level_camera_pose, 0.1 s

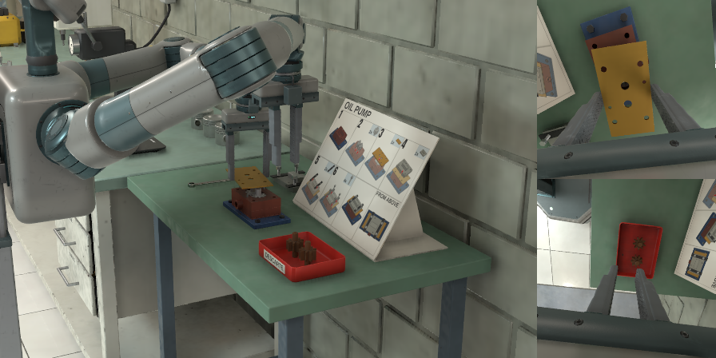R 34 512 1696, 1 100 0, 91 0 41, 30. L -52 660 2051, -1 100 1, -95 -1 -30, 80. Camera 756, 0 31 95, 100 0 0
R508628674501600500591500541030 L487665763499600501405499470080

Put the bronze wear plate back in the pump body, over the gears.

L491666754500600500410499457070
